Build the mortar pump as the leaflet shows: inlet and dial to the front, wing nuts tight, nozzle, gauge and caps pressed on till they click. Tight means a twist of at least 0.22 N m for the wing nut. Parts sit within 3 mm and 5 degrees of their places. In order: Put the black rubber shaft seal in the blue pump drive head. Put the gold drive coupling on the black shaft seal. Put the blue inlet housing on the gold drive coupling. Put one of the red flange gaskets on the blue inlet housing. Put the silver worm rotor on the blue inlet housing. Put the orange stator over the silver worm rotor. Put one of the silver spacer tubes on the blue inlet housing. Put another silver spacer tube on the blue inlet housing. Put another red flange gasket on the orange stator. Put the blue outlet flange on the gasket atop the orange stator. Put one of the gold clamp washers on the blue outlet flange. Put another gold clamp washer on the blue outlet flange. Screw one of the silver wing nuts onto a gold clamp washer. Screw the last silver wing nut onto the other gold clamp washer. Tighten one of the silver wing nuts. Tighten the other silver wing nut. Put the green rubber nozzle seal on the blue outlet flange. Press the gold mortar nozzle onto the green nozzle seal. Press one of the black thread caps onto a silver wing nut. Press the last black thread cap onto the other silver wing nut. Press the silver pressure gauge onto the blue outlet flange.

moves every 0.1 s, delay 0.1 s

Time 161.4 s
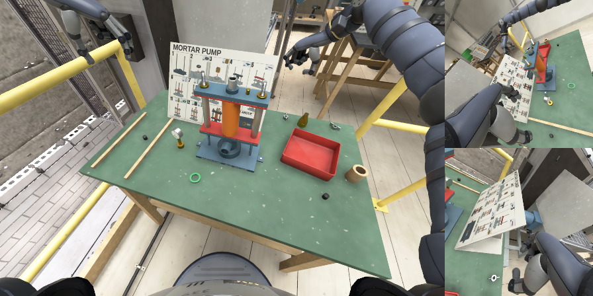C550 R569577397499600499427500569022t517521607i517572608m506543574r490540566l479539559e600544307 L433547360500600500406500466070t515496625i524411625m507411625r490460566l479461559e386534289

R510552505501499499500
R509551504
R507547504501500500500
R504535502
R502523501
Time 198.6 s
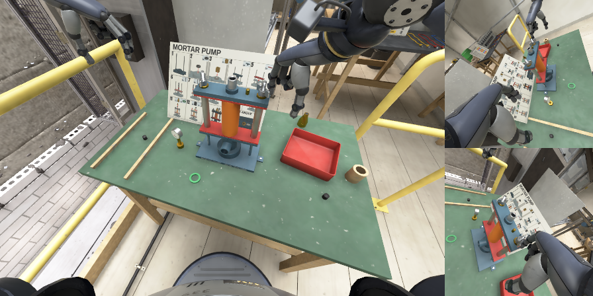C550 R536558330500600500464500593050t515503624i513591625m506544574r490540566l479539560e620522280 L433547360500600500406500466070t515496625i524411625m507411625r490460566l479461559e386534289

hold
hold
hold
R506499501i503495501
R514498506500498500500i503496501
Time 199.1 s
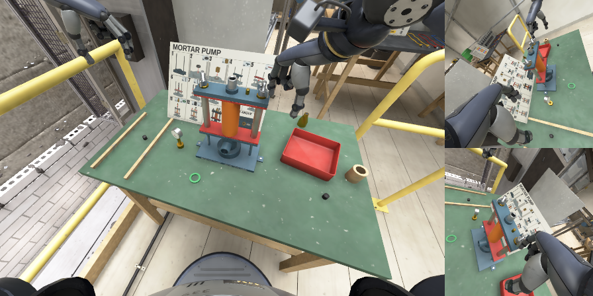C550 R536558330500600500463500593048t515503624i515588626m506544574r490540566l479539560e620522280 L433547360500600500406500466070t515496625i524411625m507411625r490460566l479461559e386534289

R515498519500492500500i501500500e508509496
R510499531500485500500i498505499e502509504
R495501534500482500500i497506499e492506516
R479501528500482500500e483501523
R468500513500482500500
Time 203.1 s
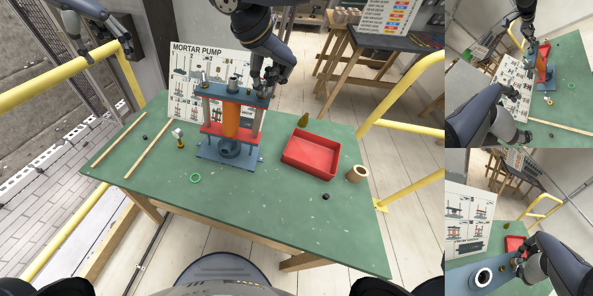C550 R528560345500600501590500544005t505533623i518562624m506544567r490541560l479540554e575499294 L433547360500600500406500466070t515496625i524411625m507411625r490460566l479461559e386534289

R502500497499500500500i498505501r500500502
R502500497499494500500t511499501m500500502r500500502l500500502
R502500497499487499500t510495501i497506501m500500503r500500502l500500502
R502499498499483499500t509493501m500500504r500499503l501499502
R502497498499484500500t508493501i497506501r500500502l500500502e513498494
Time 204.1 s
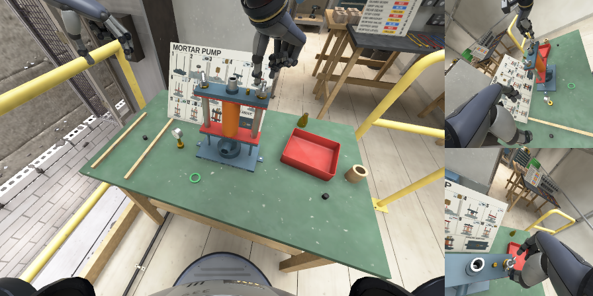C550 R528550345499600500575501566019t518523624i515571625m507544574r490541566l478539560e581497291 L433547360500600500406500466070t515496625i524411625m507411625r490460566l479461559e386534289

R476496509500482500500t497502500
R466502512500475500500e489504508
R460502513500471500500e488506510
R458502513500469500500e488509512
R458503513500469500500e489511513
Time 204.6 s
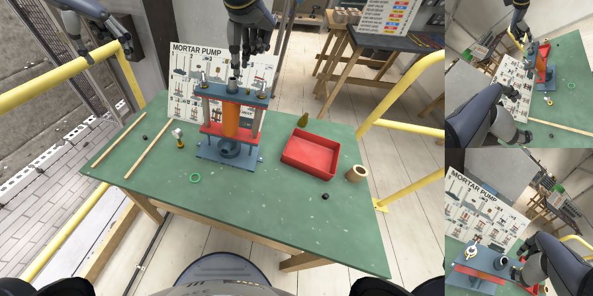C550 R514548349500600499547501588016t515525624i515569625m507544574r490541566l478539560e576498294 L433547360500600500406500466070t515496625i524411625m507411625r490460566l479461559e386534289

R460503513500470501500e489513514
R463502512500472501500e490513514
R471502509500478501500e491511511
R481502506501483501500
R490501503501474501500
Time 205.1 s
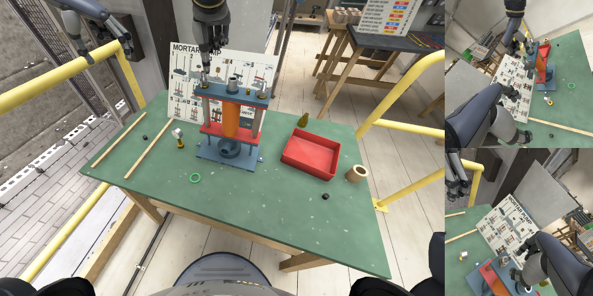C550 R492549356501600498493502600016t515525624i515569625m507544574r490541566l478539560e569504301 L433547360500600500406500466070t515496625i524411625m507411625r490460566l479461559e386534289

R498500501500466501500
R502500501500477501500
R502500501500492501500
hold
hold
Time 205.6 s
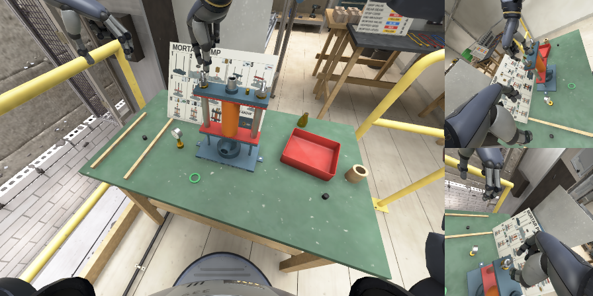C550 R491549357500600499458501591016t515525624i515569625m507544574r490541566l478539560e575511304 L433546360500600500406500466070t515496625i524411625m507411625r490460566l479461559e386534289

hold
R501500500
R500503500500499500500t500503499i501496499
R498509499t501511497i502488497m500500498r500500498l501500498
R498515499501499500500t500504499i500496499m499500500r500499500l501500500e503503501
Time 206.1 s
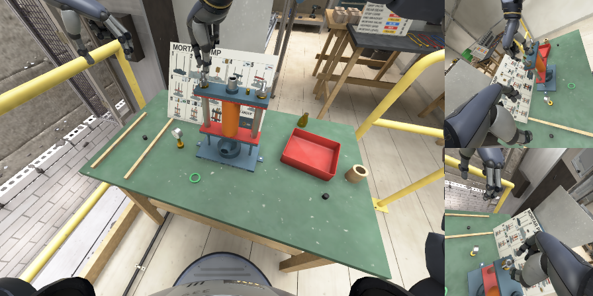C550 R490550357500600499457501590013t515527624i516566625m507544574r490541566l478539560e575512305 L433547360500600500406500466070t515496625i524411625m507411625r490460566l479461559e386534289

R500518500t501512497i501489497m500500498r500500498l500500498e503503501
R501517500t499494502i499506502m500500501r500500501l500500501
R501516500
R500512500500503500500i499509502
R500506500500509500500i499504501
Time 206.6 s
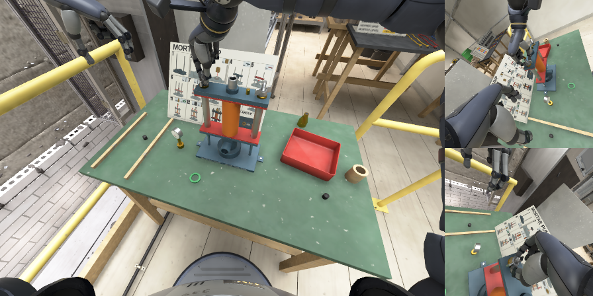C550 R490559357500600500457500590012t515528624i515566625m506544574r490540566l479539559e577514306 L433546360500600500406500466070t515496625i524411625m507411625r490460566l479461559e386534289

R500501500500517500500i499501500
R500499499500526500500i500499500
R499499499500532500500e472483494
R500499500500534500500t500501500
R501500500500535500500
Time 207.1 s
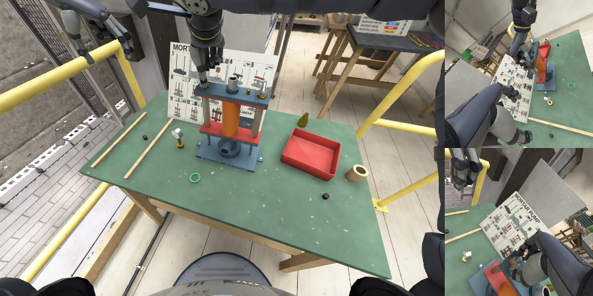C550 R490560357500600500500500600016t511525624i516568626m506544574r490540566l479539560e569509304 L433547360500600500406500466070t515496625i524411625m507411625r490460566l479461559e386534289

R502500500500535499500t506502500e464492495
R502500499500535499500t508502500i498497499
R501499499500535499500t509503500e468509504
R501499499500533500500t510503500e472521511
R502500499500531500500t511504500e475523511
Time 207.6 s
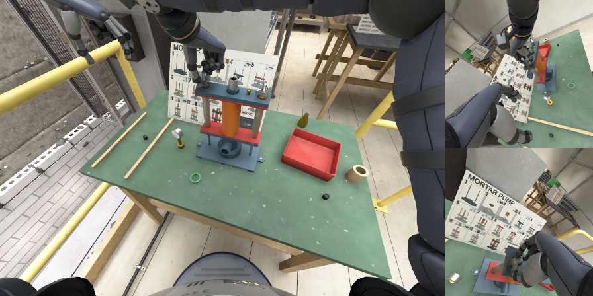C550 R490560357500600500560500580016t509525624i516568626m506544574r490540566l479539560e551508303 L433547360500600500406500466070t515496625i524411625m507411625r490460566l479461559e386534289

R501500498500523500500t512504500i497497499e480517507
R501500498500511499500t513505500i497497499
hold
Rt514506499i497496499
Rt514506499
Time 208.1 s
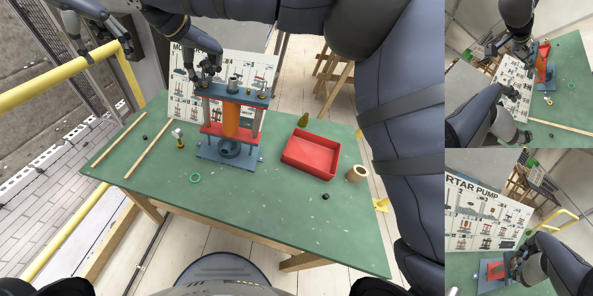C550 R490560357500600500579500562016t511525625i516568626m506544574r490540566l479539560e543514306 L433547360500600500406500466070t515496625i524411625m507411625r490460566l479461559e386534289

R501499498500497500500t514505499i497498499
R501499499500490500500t514504499
R501498499500484500500
R501497499500482500500
R500492500500487500500e513501502
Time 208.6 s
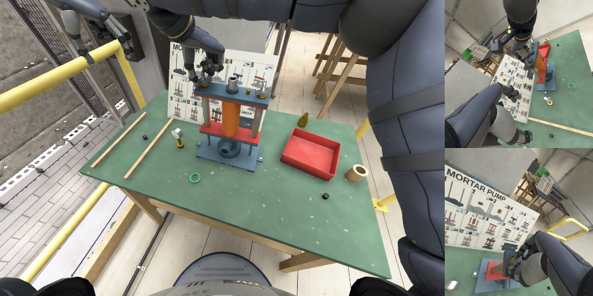C550 R490560357500600500566500575015t518525624i515568625m506544574r490540566l479539560e547514307 L433546360500600500406500466070t515496625i524411625m507411625r490460566l479461559e386534289

R499482500500494500500
R499475500t505504498
R498471498500499501500t503505498
R497478490501494503500t494499500i500501500
R495490480503487505500t491497501i500502500
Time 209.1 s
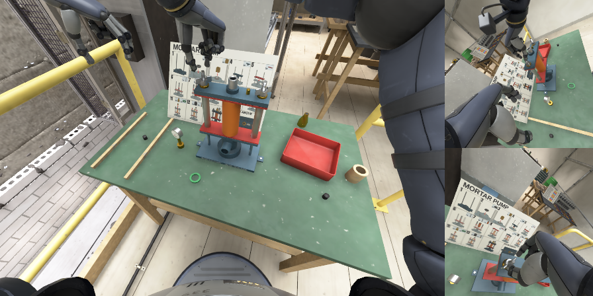C550 R490550356500600500558500581011t525529623i515566625m506544574r490540566l479539560e550511306 L433546360500600500406500466070t515496625i524411625m507411625r490460566l479461559e386534289

R493499471503481507500t492496501
R492504465503476508500e535498499
R491511464503476508500
R491520468502479508500
R493530474500482507500
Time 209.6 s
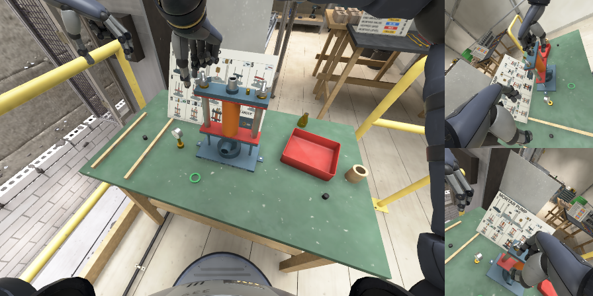C550 R485551339485599504522499598016t515525624i515568625m506544574r490540566l479539560e566510305 L433546360500600500406500466070t515496625i524411625m507411625r490460566l479461559e386534289

R495538480499486506500e518528513
R496545484500489505500
R496551487500491504500
R497555489499492503500
R497557489499493502500e504531511
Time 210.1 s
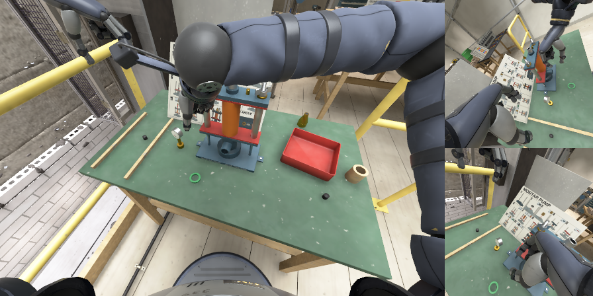C550 R482572330476597500500500600016t515525624i515568625m506544574r490540566l479539560e575524311 L433547360500600500406500466070t515496625i524411625m507411625r490460566l479461559e386534289

R498557490500493502500e502530509
R498556490500493503500e502533508
R498554490500494503500e500534507
R498551490500494503500
R498543492499495502500
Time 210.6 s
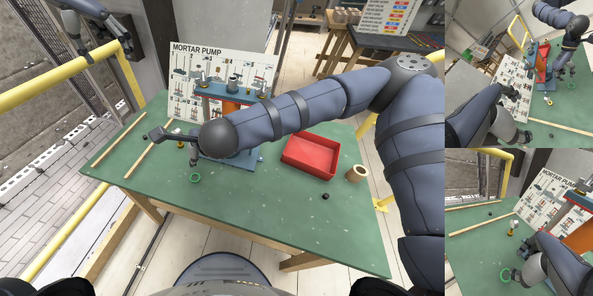C550 R480606324471596496485500599016t515525624i515568625m506544574r490540566l479539560e576542316 L433546360500600500406500466070t515496625i524411625m507411625r490460566l479461559e386534289

R499530495499496501500
R499516497
R500506498
R500501499
hold
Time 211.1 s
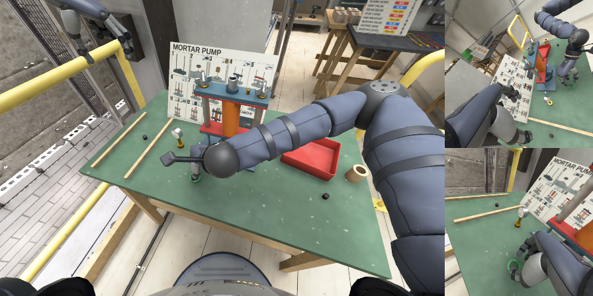C550 R479617321470595493480501598016t515525624i515568625m506544574r490540566l479539560e576553317 L433546360500600500406500466070t515496625i524411625m507411625r490460566l479461559e386534289

hold
hold
hold
R500499501
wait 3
Rt500499501i500502501
Rt499491502i499511502
Rt499478502i499524502
Rt500470499i500530498
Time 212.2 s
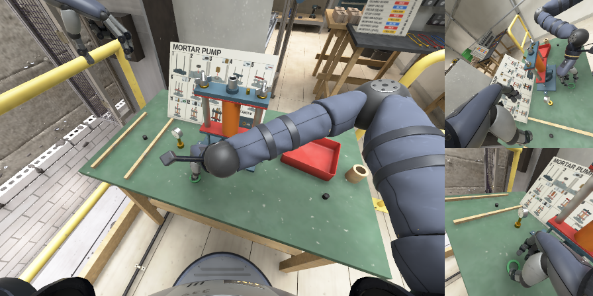C550 R479617322470595493481501598021t515522625i515572626m506544574r490540566l479539560e576553317 L433546360500600500406500466070t515496625i524411625m507411625r490460566l479461559e386534289

Rt500473497i501524496
hold
hold
hold
hold
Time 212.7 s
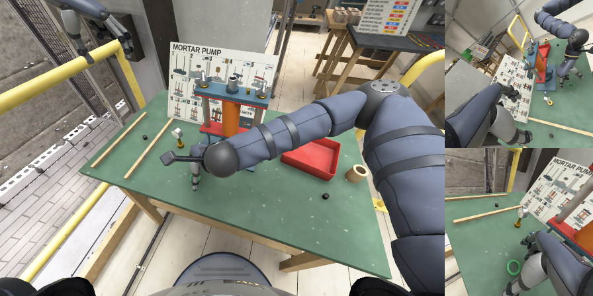C550 R479617322470595493481501598070t514488623i515604624m506544574r490540566l479539560e576553317 L433546360500600500406500466070t515496625i524411625m507411625r490460566l479461559e386534289

R500502500t501500500i500499500
R500511500501499501500t501508501i500491501e498505500
R500520500t500515501i500488501
R500523500t500514498
R500522500t500511493i500496498
R501517500t500512486i500493489
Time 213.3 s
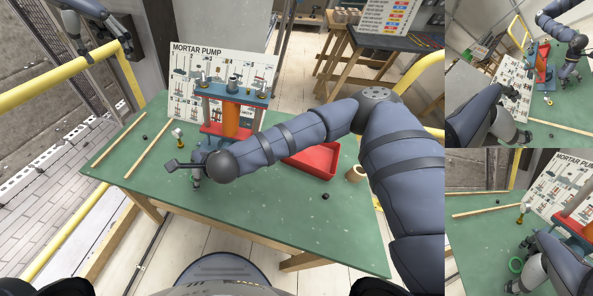C550 R479623322469595494480500598053t515500624i515591627m506544574r490540566l479539560e575557318 L433546360500600500406500466070t515496625i524411625m507411625r490460566l479461559e386534289

R501515499t501510486i501489483
R500513499t501507497i500491496
Rt500509499i501486496m500500498r500500498l500500498
Rt500516496i502482494m500500497r500500497
R500506498499499499500t501520491i503477488m500500497r500500497l501500497
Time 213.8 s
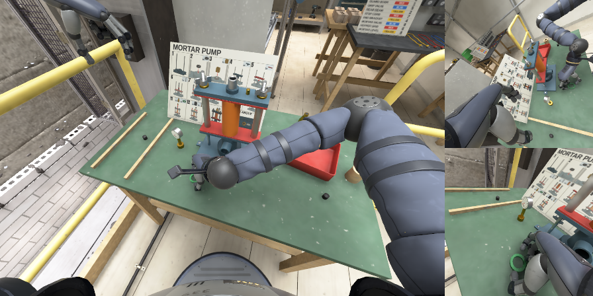C550 R479629322469595495480498598031t516516612i516579614m506544574r490540566l479539560e575561317 L433547360500600500406500466070t515496625i524411625m507411625r490460566l479461559e386534289

Rt501514495i502487494m500500497r500500497
Rt502516492i503487492m500500497r500500497l501501497
Rt501511495i502492495m500500497r500500497
Rt500505497i500497497m500500497r500500497l500500498
Rt500503498i500498498m500500497r500501497l500500498
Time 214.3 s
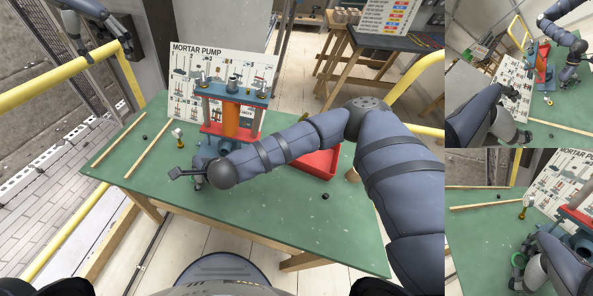C550 R479630322469595494479499598019t517523607i518570608m506544569r490540561l479540555e575562317 L433546360500600500406500466070t515496625i524411625m507411625r490460566l479461559e386534289

Rt500502499i500499499m500500497
Rm500501499r499502499l500501499
Rm500500501r499501501l500501501
R500498500i500497500m500500502
R500494500e499494500
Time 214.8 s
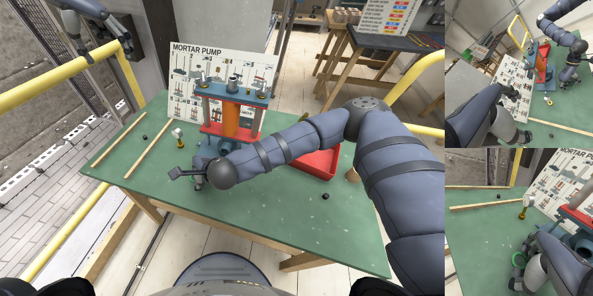C550 R479630322469595494479499598019t517523607i517571607m506544565r490542558l479540553e575562317 L433546360500600500406500466070t515496625i524411625m507411625r490460566l479461559e386534289

R501488500500501501500e500490500
R501480500t500503499m500500501r500499501l500499501
R502473501500499500500
R505460505500497500500e513468497
R508449508499496500500
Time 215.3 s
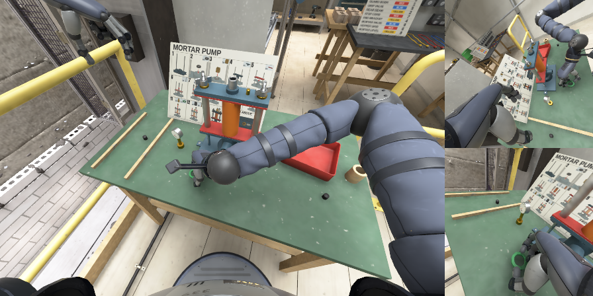C550 R480623322469595494480499598019t517523607i517571608m506544568r490541560l478540554e577556317 L433547360500600500406500466070t515496625i524411625m507411625r490460566l479461559e386534289

R509442508500496500500
R509442508500495500500
R509442509500495499500e518463485
R509444510500496499500e516466484
R509448510499495500500e516475485
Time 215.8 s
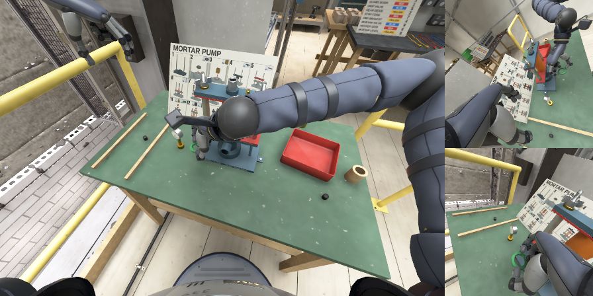C550 R484592327470595492471499596019t517523607i517571608m506544568r490541560l478540555e587535312 L433547360500600500406500466070t515496625i524411625m507411625r490460566l479461559e386534289

R510453511499494500500
R514456514500493500500
R519457519500491500500
R524461524500488500500
R528467528500486500500
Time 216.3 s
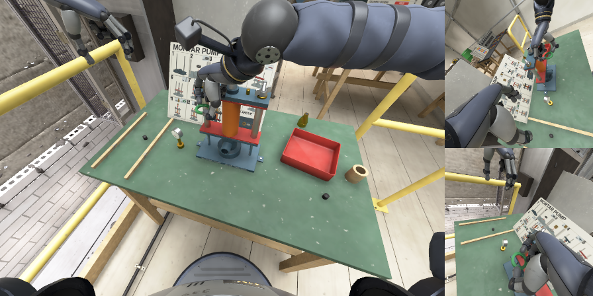C550 R492565334471595488460500591019t517523606i517571608m506544568r490541560l478540555e596526304 L433547360500600500406500466070t515496625i524411625m507411625r490460566l479461559e386534289

R530475531500484500500
R529481530500484500500
R524489524500487500500
R517494517500491499500
R508497508i501497498r500501500
